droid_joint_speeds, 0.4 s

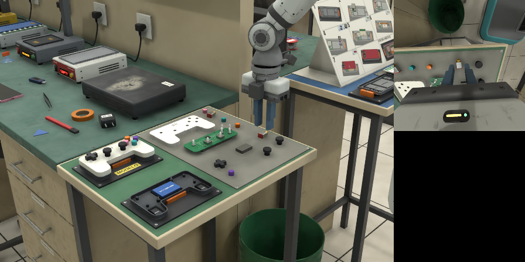R joints -33 32 109 1 40 -72, 483 271 40, -1 0 -100, -97 -24 1, 25. Torso joints 499. Camera -395 972 569, 78 -45 -44, -51 -86 -3

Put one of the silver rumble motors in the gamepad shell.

[0.00, 0.01, 0.01, -0.01, -0.03, 0.00, 0.78, 0.000]
